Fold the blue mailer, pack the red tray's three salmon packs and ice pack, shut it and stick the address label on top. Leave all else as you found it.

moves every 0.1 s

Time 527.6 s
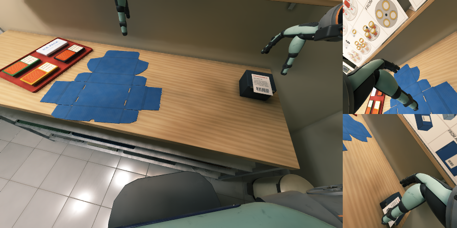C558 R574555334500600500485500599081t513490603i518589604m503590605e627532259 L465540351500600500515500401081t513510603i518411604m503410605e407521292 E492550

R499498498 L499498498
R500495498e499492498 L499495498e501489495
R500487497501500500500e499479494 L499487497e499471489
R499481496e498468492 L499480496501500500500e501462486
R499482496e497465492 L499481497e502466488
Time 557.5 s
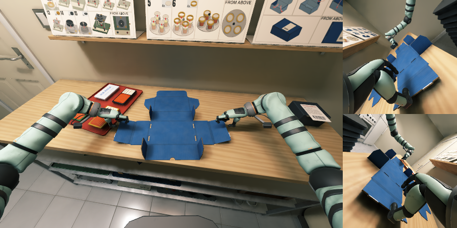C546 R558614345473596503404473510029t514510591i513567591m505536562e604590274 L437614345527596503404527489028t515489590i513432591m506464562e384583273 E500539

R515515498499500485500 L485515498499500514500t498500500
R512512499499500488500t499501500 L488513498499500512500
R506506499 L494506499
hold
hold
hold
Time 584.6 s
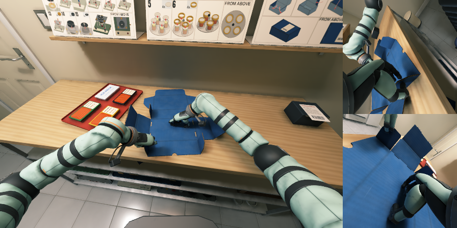C545 R506626353499600501402499518029t511511591i513568591m505536562e573591294 L470615320485594531403492477005t514474591i515451592m505463562e392594274 E500539

Rt503498501 Lt500497500i501506500
Lt500497499i501505499
Lt500496499i500504499
L500499500t500496500
L500496504498500500500t500498499i500502499
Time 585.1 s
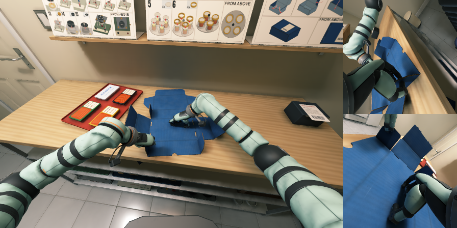C545 R506626353499600501402499518029t510511591i513568591m505536562e573592294 L470615320485594531403492477000t514471591i516457592m505463562e392594274 E500539

L499493510496500500500t501495497i501506496m500500498
L499491515495500500500t501491494i502510493m500500497
L499490518494500500500t501490494
L499492521493500500500t501489494i502510493m500500497
Ri499501501 L500494522493500499500i502510494
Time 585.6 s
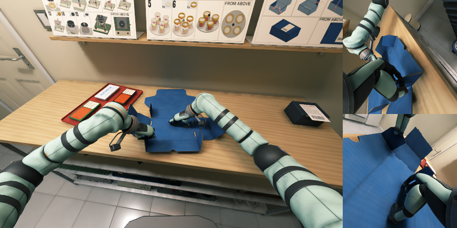C545 R506626353499600501402499518028t511512591i513570592m505536562e574591294 L469612327485597520403489478000t515471590i517458591m505463559e394588281 E500539

L500496522494500499500m500500497
Ri500500501 L499499521494500500500
Ri500499501 L500501513
L500501505m500500498
Ri500498501
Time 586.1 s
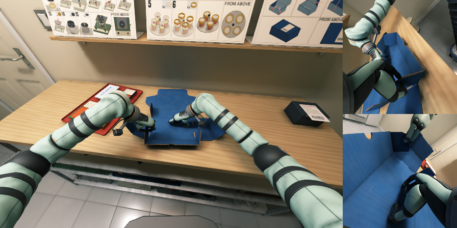C545 R506626353499600501402499518029t511512591i513570591m505536562e573592294 L469611335486598512403488480000t514471590i516459590m505463556e397585286 E500539

Rt503496501
Ri500497501 Lt501491496i501506497m500500499
L501500501t500497499i500502499
Ri500497501 L501499501t500501500i500499500m500500501
Lt500501500
Ri500497501 L501495500t500502500i500498501
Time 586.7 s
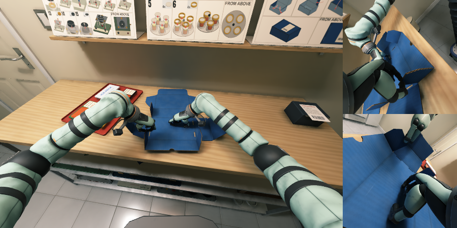C545 R506626352499600501402499518029t511511591i513569592m505536562e574591294 L469611335486598513403488479000t514473591i516458591m505463555e397585285 E500539

L504478494500497500500t500503500i499498501e500491505
Ri500497501 L508463487500494499500t500506501i499493500m500500501
Rt503497502i500497500 L512466484499489497500t499510501i498485500m500500502
Rt503501501i501495499m500500499 L515476484499485496500t499513500i498482500
Rt503505500i501492498m500500497 L519484483500483496500t499513502i498482500m500500505
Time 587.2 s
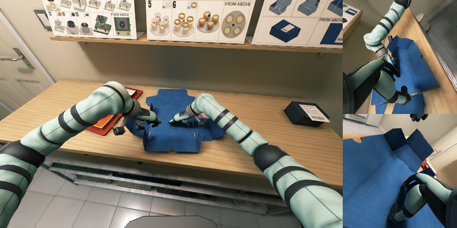C545 R506626353500600501402500518026t510512591i513565591m505536562e574592294 L475596328488599510408493461020t513485591i514441591m505463558e396578289 E500539

Rt503506499i501494499 L521489483500482496500t499508500
Rt503503500i500499500m500500497 L523495484500482496500t499503499m500500504
Rt502497500i499506501m500500502 L524499485500482496500t500499498e517503510
Rt502495501i499507501 L524503486500482495500
Ri499508502 L524506488500482495500
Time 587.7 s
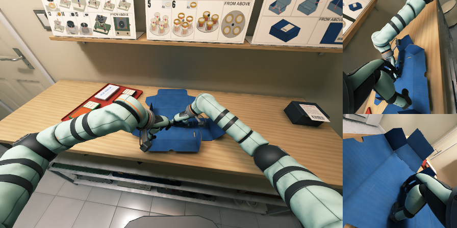C545 R506626352500600501402500518025t510513590i513565590m505536562e573592294 L488596320493599507427499432028t513489590i513432591m505463562e403577294 E500539

Rt505495501i499507502 L524509490500482495500
Rt505495501 L524512492500483496500
Rt506495501 L522515495500483496500
Rt506495501 L521518497500482495500
Rt506495501i499504502 L518521498500482495500
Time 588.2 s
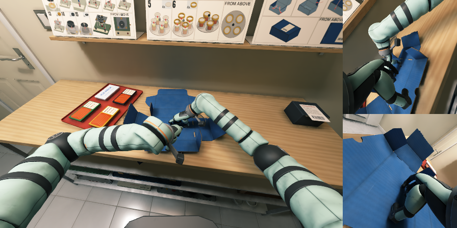C545 R506626352500600501402500518027t511512590i513568591m505536562e573591294 L500604317499600505455504411028t513489590i513432591m505463562e417582298 E500539

Rt507494501 L515525500500483496500
Ri499503502 L512532501500487497500
Rt507494500 L508536500500492498500
L504523500501496499500
Ri499502501 L501507500
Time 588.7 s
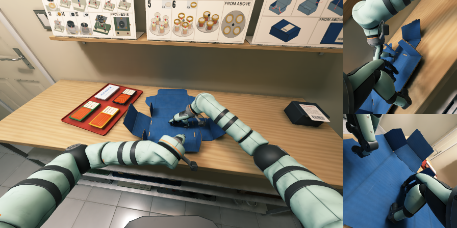C545 R506626353500600501402500518029t513511591i513568592m505536562e573591294 L505619317502600506471506404028t513489590i513432591m505463562e424592294 E500539

Rt506495500 L500500499500500500500
hold
hold
L502507503504499498500
L504514507508499497500
Ri499502501 L503511512506499498500
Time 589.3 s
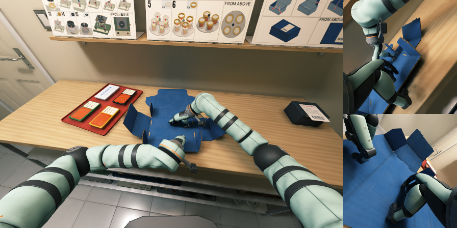C545 R506626353500600500402500518029t513510591i513568592m505536562e573591294 L506623319504599512472512405028t513489590i513432591m505463562e424594292 E500539

Rt505496499 L501503516
Ri500501501 L500491515503500500500
L500481511505500499500
L500478512505500498500
Rt504497499 L500480514504500499500i500502500e499487508
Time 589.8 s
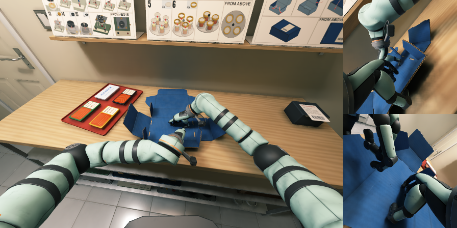C545 R506626353500600500402500518030t514510591i513568591m505536562e573591294 L506618326506598519473520406029t513490591i513432591m505463562e423591294 E500539

L500485511503498499500t500496500i500503500e500490507
L499490507502497499500t500491499i501507499m500500497
L499493504500496500500t500486497i501511497
Ri500500501 L499495503500496500500t500486497i501510497
Rt504497500 L499496502500495500500t501488497i501507498m500500497
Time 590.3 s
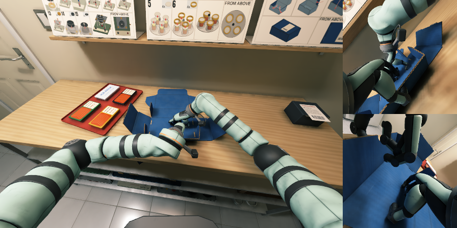C545 R506626352500600500402499518029t514510591i513568591m505536562e573591294 L506613330506597522478523405016t513482590i515443589m505463560e424588296 E500539

L498496501500495501500t501493498i500502500
Rt503498500 L499496501500495500500t501494498i500501500m500500497
L499496502499495500500t500498499i500498501m500500497
L499497504496495501500t500496498i500501500
L500499506492495501500t500497498i500499500m500500498
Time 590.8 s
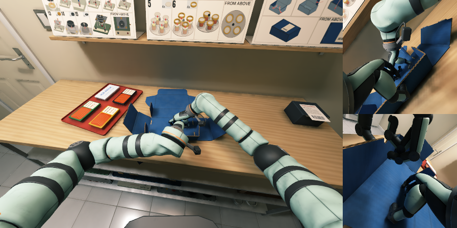C545 R506626353500600500402499518029t513510591i513568591m505536562e573591294 L505612331503598520487520403011t514478590i515445589m505463555e427590295 E500539

Ri499499501 L500500507490496501500t500496498i500501499m500500498
Ri500499501 L499500507490496501500t500498499i500499500m500500498
L499499506491496501500t500497499i500501500m500499498
L499499505492496501500t500499499i500499500
L500500503495497501500t500498499i500501500m500499499
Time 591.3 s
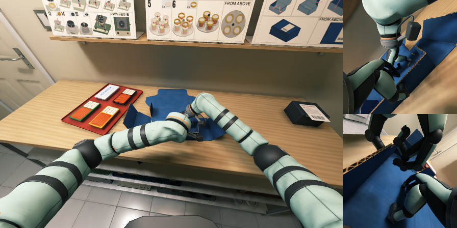C545 R506626353499600500402499518029t513510591i513568591m505536562e573591294 L504612334501600503495504400009t515476589i515446588m505462552e432589297 E500539

Rt503499499 L500500501497498500500t500497499i500502500
Lt500493498i501508498
Ri500498500 L500500500499499500500t501486495i502512497
L500501500499498500500t502486495m500500501
L499500500499498500500t502487495i501507499
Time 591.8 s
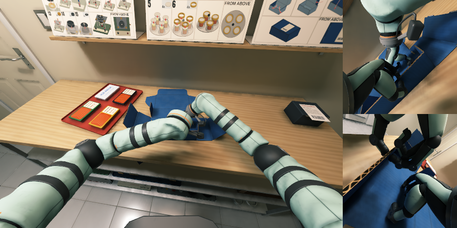C545 R506626353499600500402499518029t513511590i513568591m505536562e573591294 L504613334501600501498501400000t514469588i517456586m505462552e433589297 E500539

Rt502498500 Lt502489495i501505499
Ri500498501 Lt502488495i501507498
Lt502487494i501508497
Ri500498501 L500501501t502487493i501509495
R501504499500500500500 Lt502486493i501510495
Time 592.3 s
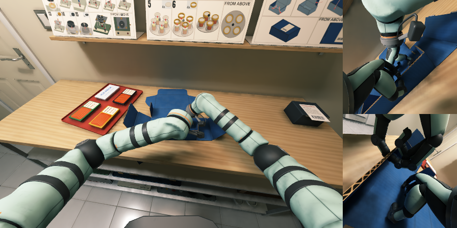C545 R506626353500600501402499518028t513511590i513568591m505536562e573591294 L504612334501600500498500400000t514468589i517456589m505462553e433589297 E500539

R502487499503499500500 L499503501t502486492
R504468501506499500500 L499505501i502510494
R507456506508499500500t499500500i500501500
R511455510508499499500t498501500
R515459515508498499500
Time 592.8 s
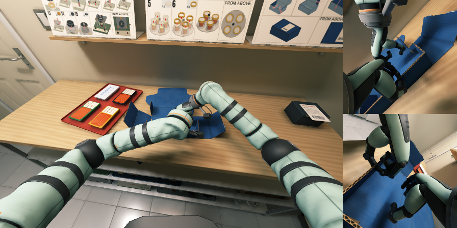C545 R509610355500599512401498516029t514510591i513567592m505536562e578585296 L504613334501600500498500400000t514468589i516456589m505462553e433589296 E500539

R519465520508498500500
R524473525508498500500
R527482528508499499500
R527495530508499499500
R526507528508499499500
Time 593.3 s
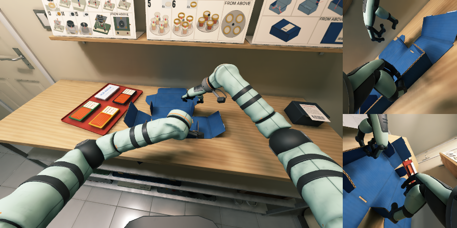C545 R523598370500596527401497513029t513511591i513568592m505536562e581577299 L504613334501600500498500400000t514468589i517456589m505462553e433589296 E500539

R516507517505499499500
hold
R500500500
hold
hold
Rt500499503i500503504m500500504
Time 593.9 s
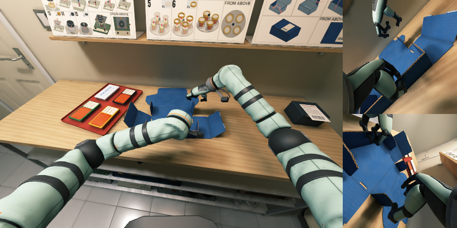C545 R527600375501595531401497511029t513511591i513568592m505536562e581578299 L504613334501600500498500400000t514468589i517456589m505462553e433589296 E500539

Rt501493509i501509510m499503518
Rt500486512i502520510m498521536
Rt499482509i504519506m498541536
Rt499487504i504508503m499548523
Rt500493500i503499502
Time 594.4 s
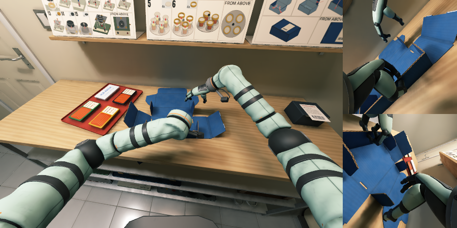C545 R527600375501595531401497512076t513492604i516590603m503573605e581578299 L504613334501600500498500400000t514468589i517456589m505462553e433589296 E500539

Ri501499501m500516500
Rt500498500m500506500
Rt500502501i500499501m500499500
R500499503i500497501
R500499509t500503501
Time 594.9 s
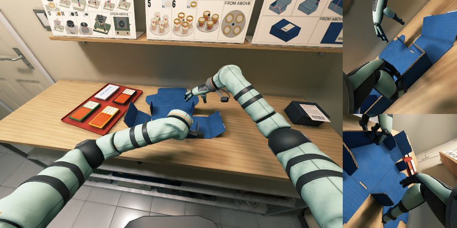C545 R527600375501595531401497511081t513492604i517587605m503587606e580577299 L504613334501600500498500400000t514468589i517456589m505462553e433589296 E500539

R499499510500499500500
hold
hold
hold
R500501500t500501500 Lt502487493i502510494
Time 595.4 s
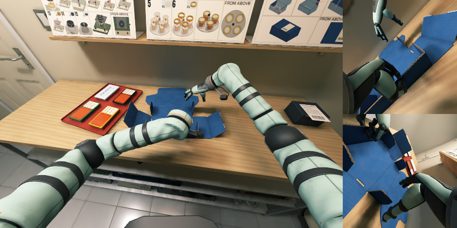C545 R527600378501595531401497511080t513493604i517586605m503586606e578576300 L504613334501600500498500400000t514468589i517456589m505462553e433589296 E500539

R500503501t500507502i500496501m500498500
R500504502t500502500i500499500
R500505502t500504500i500497500m500496500
R500505501i500497499m500496500
R500505501t500503500i500496500m500496500
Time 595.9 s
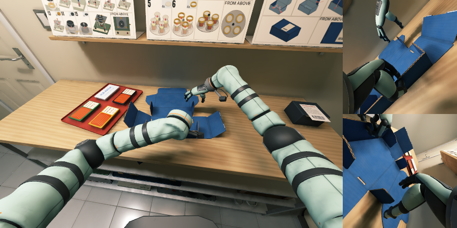C545 R527603379501595531401497511071t513499605i517581606m503582605e577577300 L504613334501600500498500400000t514468589i516456588m505462553e433589296 E500539

R500505501t500503500i500496500m500495500
R500504501i500495500m500495500
R500504501t500503500m500495500
R499504502i500496500m500495500
R499505502t499502500i500496500m500495500
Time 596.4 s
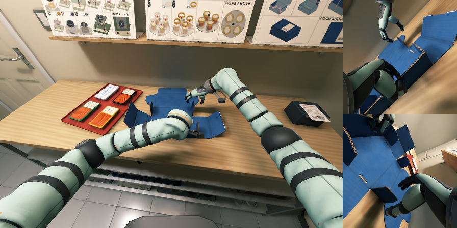C545 R527606380501595531401497511060t513502605i517575605m503575605e575577300 L504613334501600500498500400000t514468589i516456588m505462553e433589296 E500539

R500505501t499505500i500496500m500495500
R500504501t500508500i501496500m500495500
R500504501t500509500i501496500m500495500
R500505501t500502500i500495500m500495500
R500505501t500502500i500495500m500495500
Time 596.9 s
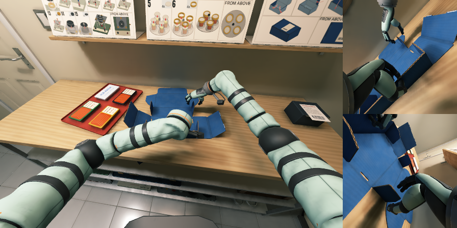C545 R527610381501595531401497511045t513511605i518568605m503567606e574578300 L504613334501600500498500400000t514468589i516456588m505462553e433589296 E500539

R500504501t500502500i500495500m500496500
R500504501i500496500m500497500
R499502501t500504500
Rt500501500
Rt500507499i500495499m500497499
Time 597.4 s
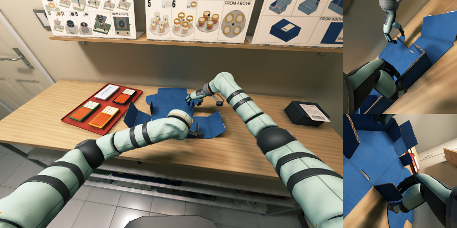C545 R527612382501595531401497511037t513514605i518563605m503563605e573579301 L504613334501600500498500400000t514468589i516456588m505462553e433589296 E500539

Rt500503500i500497500m500497500
Rt500506500i500495500m500495500
R500499499t500505500i500496500m500495500
Rt500506500i500495500m500495500
Rt500506500i500495500m500495500
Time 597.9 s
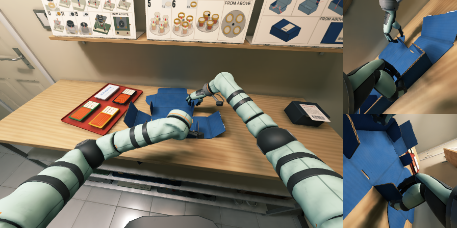C545 R527612382501595531401497511024t513520605i518557605m503557605e573579301 L504613334501600500498500400000t514468589i516456588m505462553e433589296 E500539

Rt500505500i500496500m500495500
Rt500506500i500495500m500495500
Rt500506500i500495500m500495500
Rt500506500i500495500m500495500
Rt500506500i500495500m500495500
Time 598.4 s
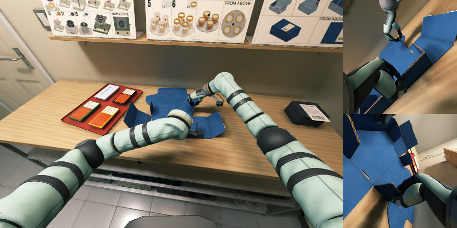C545 R527612382501595531401497511007t513530605i518549605m504549605e573579301 L504613334501600500498500400000t514468589i516456588m505462553e433589296 E500539

Rt500506500i500495500m500495500
Rt500506500i500495500m500495500
Rt500507498i500497499m500498499
Rt501516493i499492496m500495497
Rt503524488i499487493m501493495
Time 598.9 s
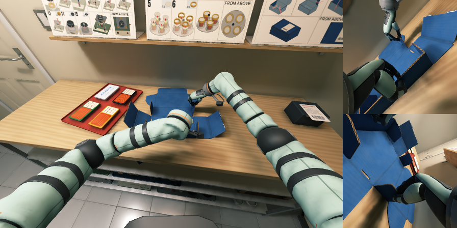C545 R527612382501595531401497511000t513534605i518545605m503546606e573579301 L504613334501600500498500400000t514468590i516456588m505462553e433589296 E500539

Rt503524488i499486493m501491495
Rt503524488i498485493m501490495
Ri495486493
hold
hold
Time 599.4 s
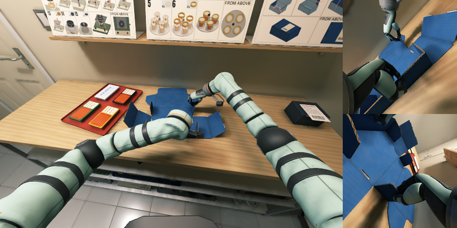C545 R527612382501595531401497511000t513535604i519544605m505545605e573579301 L504613334501600500498500400000t514468590i516456588m505462553e433589296 E500539

R500496495504500500500
R500493489508499500500
R499491483510498499500
R499492480511498499500
R499494477513498499500e517521479
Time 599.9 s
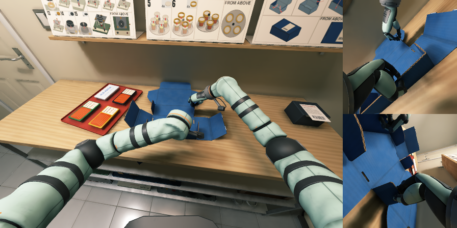C545 R527609376501590545400497508000t513535604i520544605m505545605e582585294 L504613334501600500498500400000t514468590i516456588m505462553e432589296 E500539

R498496474514497499500
R498500473514497499500
R497504473515498499500t504524489
R497508474515498499500 Li502510493
R497513475514497498500
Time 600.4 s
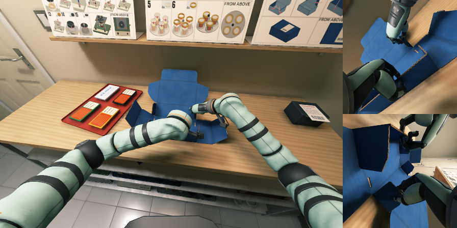C545 R526609364501573569400497504000t511535604i520545605m505545605e590598280 L504613334501600500498500400000t514469590i516456588m505462553e432589296 E500539

R498518477514497497500t507524488i496484492m499491495
R499521482514498498500
R500518490512499498500t506524489i496484493m499492496
R500514498510499498500
R500512502509499499500
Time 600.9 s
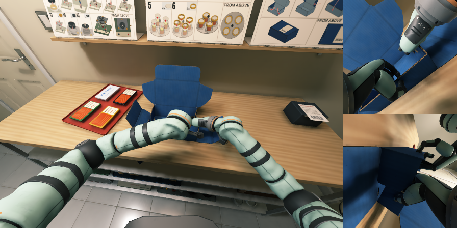C545 R526614357501552585400500501000t510535604i522546606m503544605e591609267 L504614335501600500498500400000t514469590i517456588m505462553e433590298 E500539

R500510502509500500500
R500506501505500499500
hold
hold
L499501500t501490495i501508495
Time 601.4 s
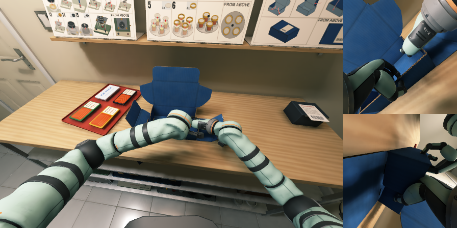C545 R526615357501546589400500501000t511535604i522545606m503544605e591610263 L504614335501600500498500400000t514469590i517456588m505462553e433589297 E500539

Lt500496499i500503499
L499500500t500501500i500499500
Lt500502500
L499499500t500502500i500498500
L499495500500501500500t500502500i500497500
L498479498503506498500t500506500i499493501m500500501
L494463497505512496500t500511501i498487503m500501504
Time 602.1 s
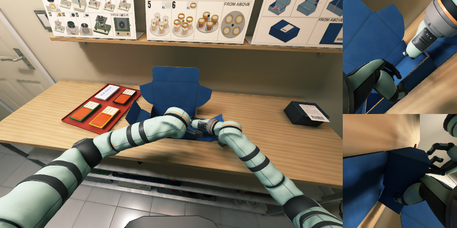C545 R526615357501546589400500501000t511535604i522545606m503544605e591610263 L503607334503600503492503400005t514474590i516451589m505462553e431588297 E500539

L487459497506516495500t499515502i497482503m500500505
L479462498506516494500t498517504i497481505m500500505
L472468498506516494500t499512504i498485505m500500505
L467473499506516495500t499508502m500501504
L463479500505516495500t500504501m500501503
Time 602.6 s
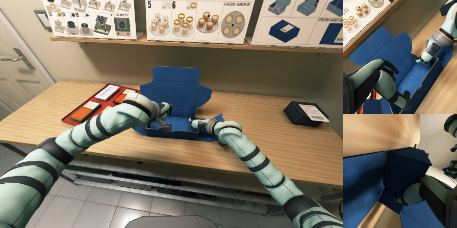C545 R526615357501546589400500501000t511535604i522545606m503544605e591610263 L492590333514598512466516407034t513492594i513428595m505463561e411583295 E500539

L461483502505516495500i500499500
L460487503506516495500
L459491503506516494500
L458495504505516494500
L459497506505515495500e471506466
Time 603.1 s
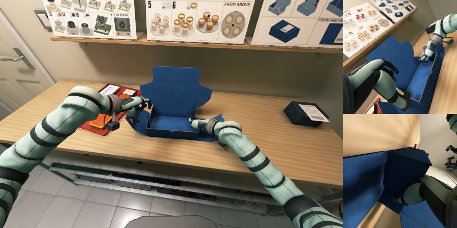C545 R526615357501546589400500501000t511534604i522545606m503544605e591610263 L468584335530594516440532426036t513494595i513427595m505464562e387584278 E500539

L459500508506515495500e479508469
L459503510506516495500e484507473
L460505512506516495500e492508480
L462508513506515495500
L465513515506515495500
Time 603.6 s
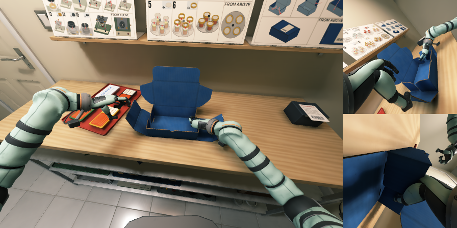C545 R526615357501546589400500501000t511534604i522545606m503544605e591610263 L446587341544588516426546451036t513495595i513427595m505464562e380588265 E500539

L468516517507516495500
L474521520507516495500
L481526522506516495500
L491529523506516496500
L500529521506514497500
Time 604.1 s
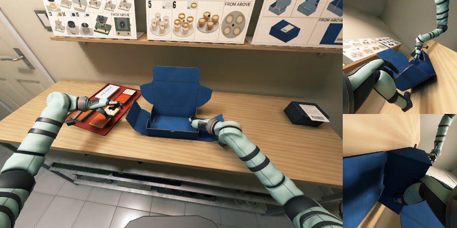C545 R526615357501546589400500501000t511534604i522545606m503544605e591610263 L435600352558580511422559481036t513495595i513427595m505464562e389592274 E500539

L504519512504509498500
hold
hold
hold
hold
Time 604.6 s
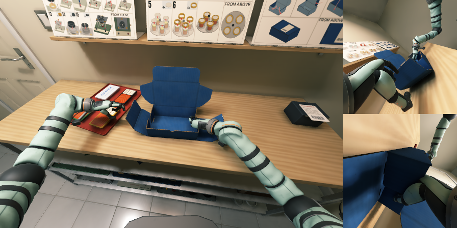C545 R526615357501546589400500501000t511534604i522545606m503544605e591610263 L436603354560580510422561487036t513495595i513427595m505464562e394592278 E500539

hold
L502499500
L503499501
hold
L501499500
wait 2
Li500499501m500500501
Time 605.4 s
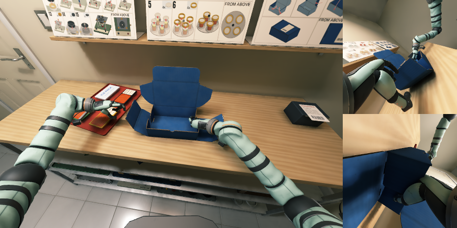C545 R526615357501546589400500501000t511534604i522545606m503544605e591610263 L436603354560580510421560487037t513495595i513427596m505464562e394592278 E500539

Lt501503504i501495505m499499510
Lt501509509i502490509m499492527
Lt500513508i504487507m498468539
Lt501512504i504490503m499450531
Lt500506500i502496500m499463515
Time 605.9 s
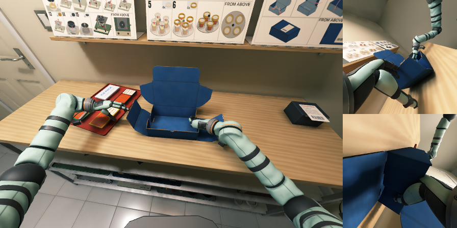C545 R526615357501546589400500501000t511534604i522545606m503544605e591610263 L436603354560580510421560487078t514509604i517411604m504426606e394592278 E500539

Lt499503499i501499500m500478501
Li501500500m500489499
hold
hold
hold
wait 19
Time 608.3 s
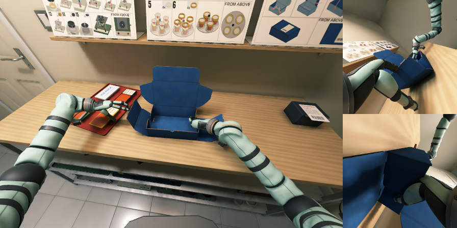C545 R526615357501546589400500501000t511534604i522545606m503544605e591610263 L436603354560580510421560487081t512511603i518412605m503410605e394592278 E500539

L502501502500501500500t500493502i500505501m500505500
L503503505500502500500t500491502
L503504506500502501500i500504500m500505500
L502503505500502501500t500494500i500502499m500505500
L502503505500502500500t500496500i500503498m500505500
